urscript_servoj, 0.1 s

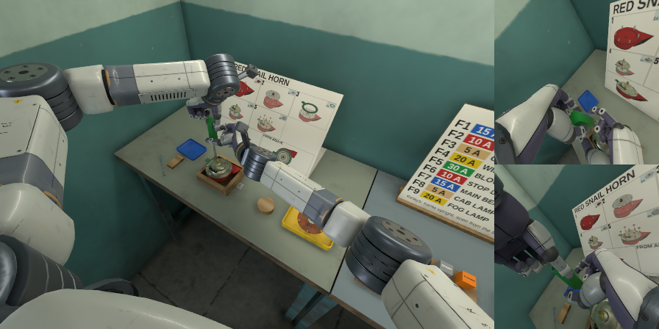R joints 58 -16 -82 49 -3 -12 140, 590 358 164, -4 95 -31, 100 4 0, 22, tips 15 21 124, 16 73 126, 7 43 71, -10 41 60, -22 40 55. L joints 89 53 -95 97 54 -97 108, 592 362 207, 0 0 -100, -44 -90 0, 16, tips 15 -22 124, 15 -62 126, 6 -44 74, -10 -40 66, -21 -39 60. Torso joints 776. Base. Head 24 48. Camera 122 32 646, 61 27 -74, 41 -91 0
servoj([1.0110, -0.2733, -1.4333, 0.8482, -0.0474, -0.2074, 2.4389]) # right
rq_move(196) # right
set_thumb([0.015, 0.021, 0.124]) # right
set_index([0.016, 0.073, 0.126]) # right
set_middle([0.007, 0.043, 0.071]) # right
set_ring([-0.010, 0.041, 0.060]) # right
set_little([-0.022, 0.040, 0.055]) # right
servoj([1.5571, 0.9223, -1.6543, 1.7004, 0.9346, -1.6881, 1.8852]) # left
rq_move(212) # left
set_thumb([0.015, -0.022, 0.124]) # left
set_index([0.015, -0.062, 0.126]) # left
set_middle([0.006, -0.044, 0.074]) # left
set_ring([-0.010, -0.040, 0.066]) # left
set_little([-0.021, -0.039, 0.060]) # left
set_torso([0.776])
set_base([0.000, 0.000, 0.0000])
set_head([0.4197, 0.8375])

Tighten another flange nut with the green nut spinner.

rq_move(194) # right
set_middle([0.007, 0.044, 0.074]) # right
set_ring([-0.010, 0.041, 0.064]) # right
set_little([-0.022, 0.040, 0.058]) # right
rq_move(219) # left
set_index([0.016, -0.056, 0.126]) # left
set_base([0.000, 0.000, -0.0004])
set_head([0.4180, 0.8374])
